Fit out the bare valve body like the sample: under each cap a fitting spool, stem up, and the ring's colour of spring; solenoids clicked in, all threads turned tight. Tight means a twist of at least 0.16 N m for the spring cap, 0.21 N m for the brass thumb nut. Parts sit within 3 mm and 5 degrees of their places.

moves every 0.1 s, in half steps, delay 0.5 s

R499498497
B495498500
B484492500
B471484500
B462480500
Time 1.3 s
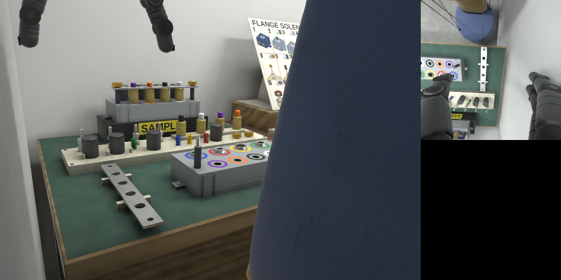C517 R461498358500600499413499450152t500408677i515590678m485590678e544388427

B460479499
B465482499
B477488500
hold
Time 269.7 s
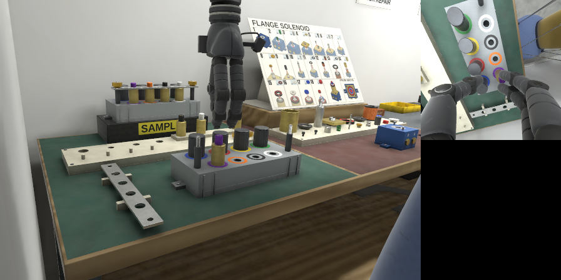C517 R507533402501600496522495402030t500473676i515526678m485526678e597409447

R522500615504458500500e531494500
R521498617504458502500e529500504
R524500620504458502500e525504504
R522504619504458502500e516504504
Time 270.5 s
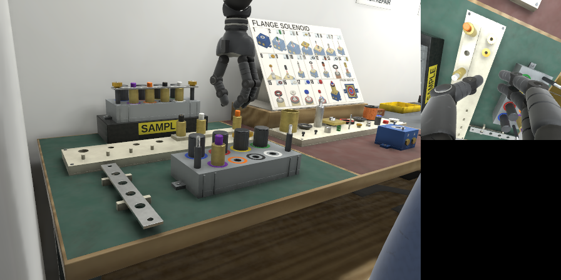C517 R518534456501600497575497434030t500473676i515526678m485526678e619409450

R500524509
R497512496
hold
hold
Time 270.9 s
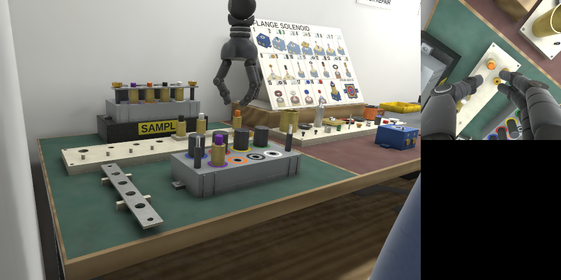C517 R523538479500600498591499458030t500473676i515526678m485526678e623414453

hold
hold
R501510498
R502522496
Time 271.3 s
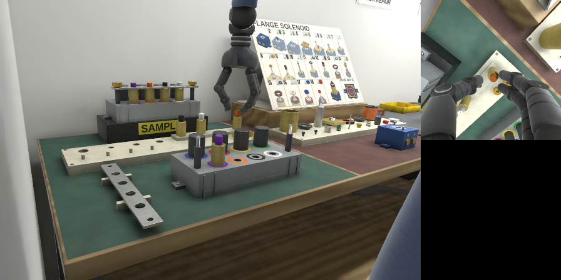C517 R524543483500600499593500462030t500473676i515526678m485526678e623417455

R502528496
R500528496e497534514
R499522497e502540517
R499510497e502534514
R500504496e500522509
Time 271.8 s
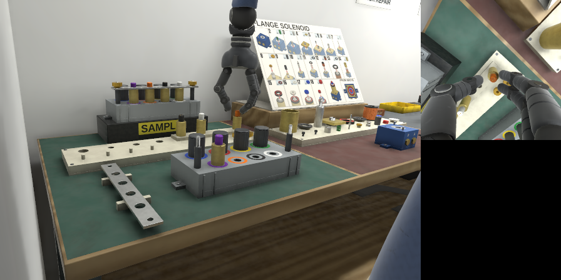C517 R524544483500600499592500462030t500473676i515526678m485526678e623418455

Re498508504
hold
hold
hold
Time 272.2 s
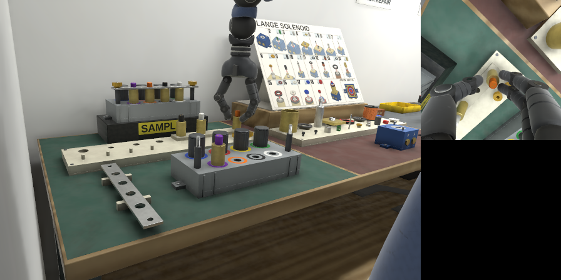C517 R524550483500600499592500462030t500473676i515526678m485526678e624424458

R501496498t500505500i500495500m500495500
hold
Ri500495500
Rt500505500i500495500m500495500
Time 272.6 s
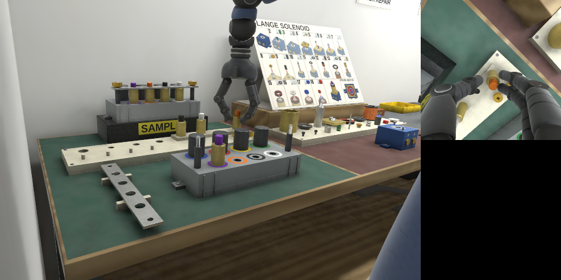C517 R524551483500600499592500462030t500473676i515526678m485526678e624425458

Rt500505500i500499500m500495500
Rt500499500m500495500
Rt500506498i500494498m500496499
R501494498t500517492i500484494m500488494
R501476498t500524489i500480492m500483492
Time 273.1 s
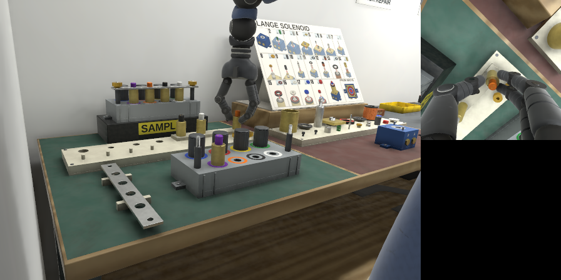C517 R525551483500600499592500462022t500477676i515522678m485521678e624425458

R499450497m500484493
R499420493501500498500t500525489i500479492m500482493
R498400486t500526488i500478491m500481492
R494410459t500529486i500476490m500478491
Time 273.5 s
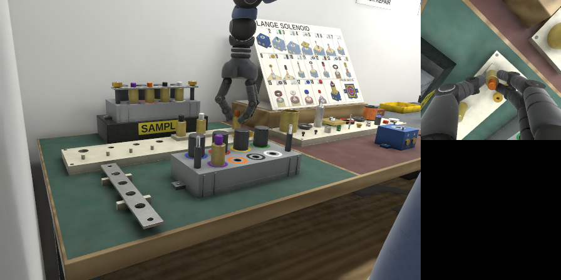C517 R525551483500600499592500462019t500478677i515521678m485519679e624425458

R492438428t500530485i500474489m500477490
R490468405499500497500e495480488
R487486390t500529485e488486492
R486496383e485492494
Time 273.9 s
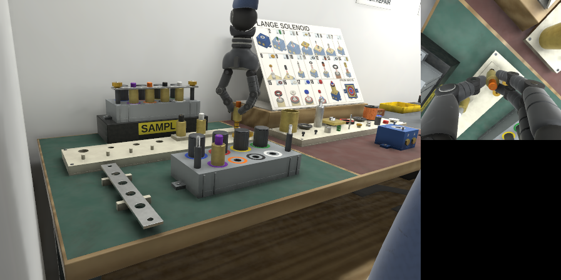C517 R525541483500600499592500462015t500481676i515519678m485518677e626420456

R487498381e481494497
R490498380496500498500e477496497
R490498380e471496496
R489498382e465496493
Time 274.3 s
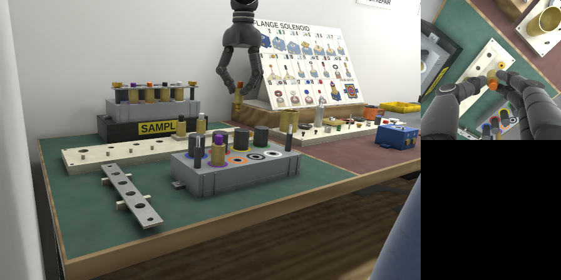C517 R523527469500600500592500462014t500481675i515519678m485518677e627412452

R487498381496500498500e459494492
R487498381
R487498385
R490504393498500499500
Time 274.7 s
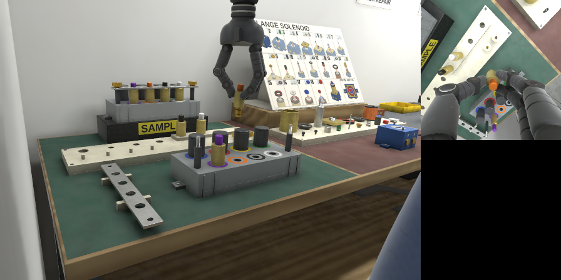C517 R520527443501600500592499462014t500481675i515519678m485518677e623409450

R491514408e448504491
R493532440e460516500
R495544470496500498500
R499540488
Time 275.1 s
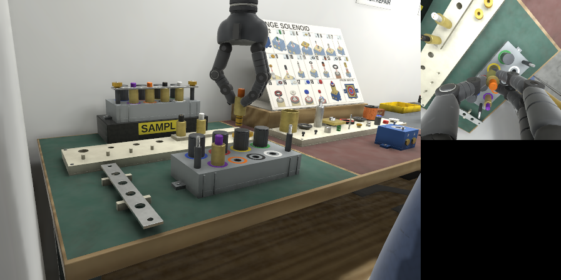C517 R517527418502600499592498462014t500481675i515519678m485518677e614407448

R500528496
R499512497
hold
hold
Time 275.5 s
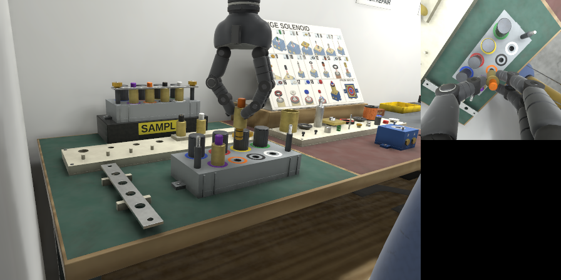C517 R515530399503600499592497462014t500481675i515519678m485518677e603407446

R499498497
hold
hold
hold
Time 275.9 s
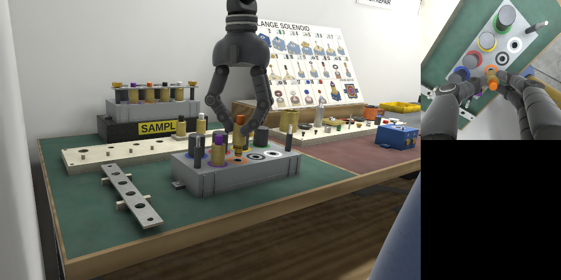C517 R515538398504600498592496462014t500481675i515519678m485518677e600412449

hold
R500502496502500501500
R500506496
R499508497503500499500
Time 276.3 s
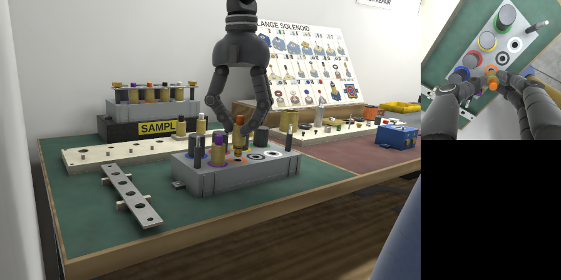C517 R515538398503600498592496462014t500481675i515519678m485518677e600412449

R499506497
R497506496
R499506497
hold
hold
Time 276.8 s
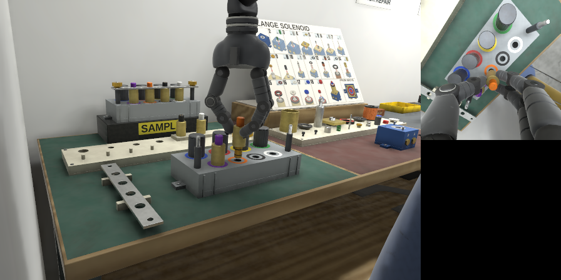C517 R515539398503600498592497462014t500481675i515519678m485518677e600412449

R500498496
hold
hold
hold
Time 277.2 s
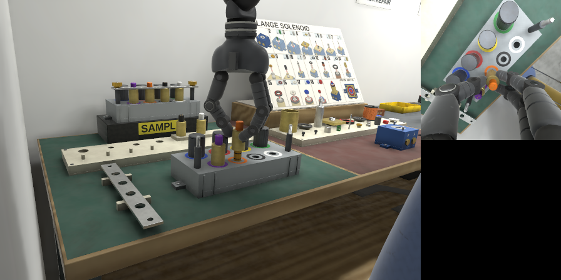C517 R515541398504600499592496462014t500481675i515519678m485518677e598413449

R499504497
R499514497
R499518497
R499518497
R499518497e495510504
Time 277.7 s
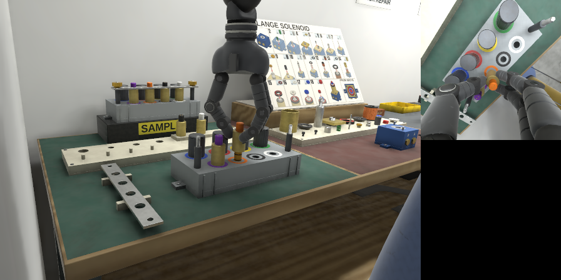C517 R515541397503600499592496462014t500481675i515519678m485518677e598414449

R499518497
R499516497
R499522497
R501522498
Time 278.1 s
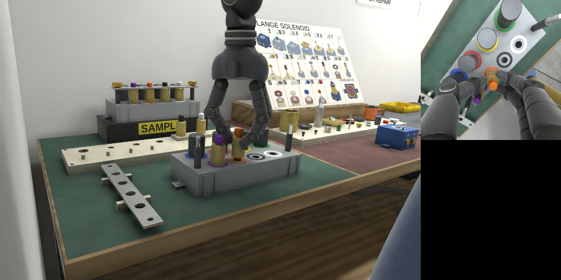C517 R515545398504600499592496462014t500481675i515519678m485518677e597416450

hold
R501514498
R501506498
R501500498
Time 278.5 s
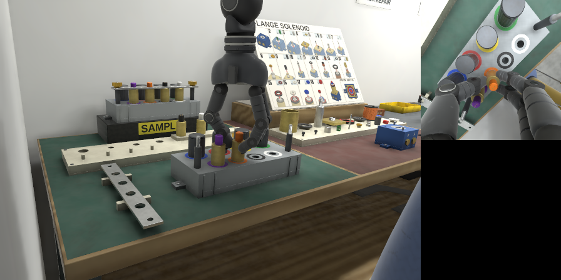C517 R515547397504600499592496462014t500482675i515519678m485518677e595417450

R501496498
hold
R501496498
hold
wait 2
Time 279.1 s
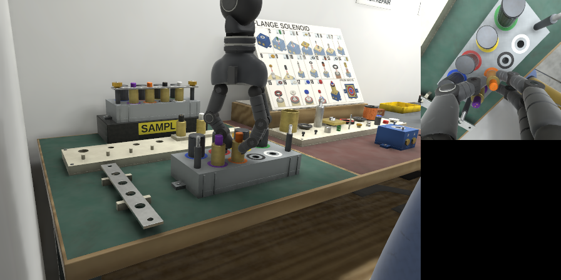C517 R515547397504600499592496462014t500482675i515519678m485518677e595417450

R499494497
R499492497
hold
hold
hold
hold
hold
R499496497
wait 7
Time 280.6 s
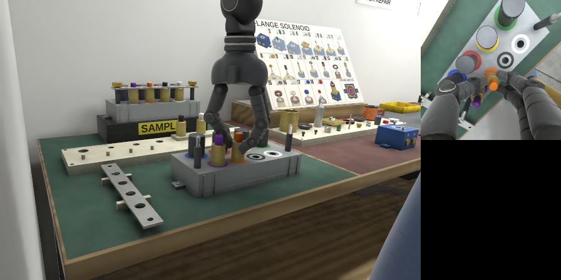C517 R515547397504600499592496462014t500482675i515519678m485518677e596417450

R499498497t500521490i500482493m500483493
R499494497t500506498i500494499m500495499
R499492497t500499500i500501500m500501500
Rt500498500i500502500m500502500
Rt500497499i500503499m500503499
Rt500496499i500504499m500505499
Rt500494501i500504500m500505500
Rt500496501m500505500
Rt500497501
Rm500501501
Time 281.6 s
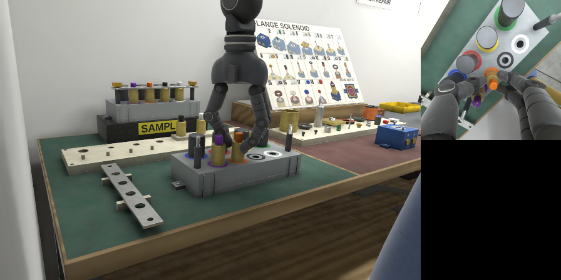C517 R515546397504600499592496462020t500479676i515522679m485520678e596417450

R501494498
R501476498
R499456497
R496448503
R490452515
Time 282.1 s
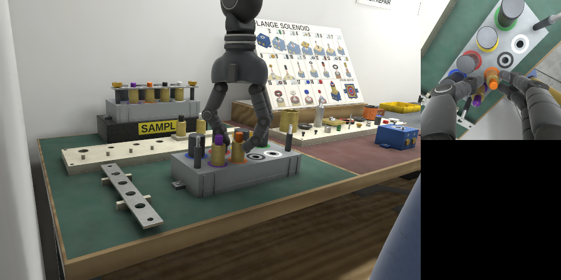C517 R515546397504600499592496462030t500474676i515526678m485526677e596416450

R473468544500500500500e515488497
R454482571499500502500e508500502
R446492587e500508504
R445496593502500501500e491510504
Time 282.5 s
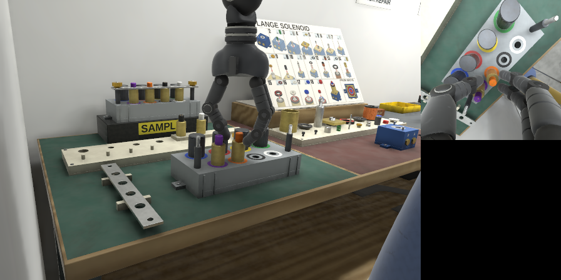C517 R515541398503600499592497462030t500473676i515526678m485526678e598414449

R442496594503500504500e485512503
R443498592e481512502
R445500593e475514501
R443500592e469516500
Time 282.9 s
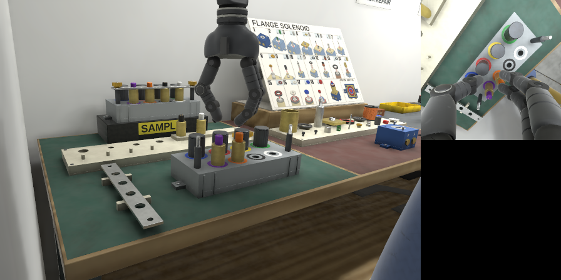C517 R509534407503600498592497462030t500473676i515526678m485526678e601410448

R443504592503500504500e466518500
R446512587
R459522571
R469530551
